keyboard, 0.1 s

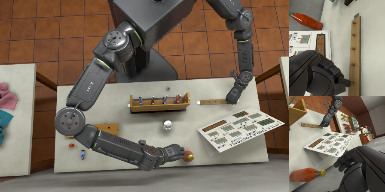R 116 958 -51, 16 94 -30, 88 0 47, 50, tips 13 8 104, 18 71 105, 4 71 105, -11 71 102, -23 73 91. L 507 1259 248, 25 94 -23, 67 0 74, 5, tips 11 -30 105, 18 -50 106, 4 -45 105, -11 -41 102, -24 -43 92. Base. Camera 1946, 0 98 21, 100 0 0

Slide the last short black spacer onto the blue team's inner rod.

L> a13 r16 w1 e2 j1 x5 thumb 0 -1 0
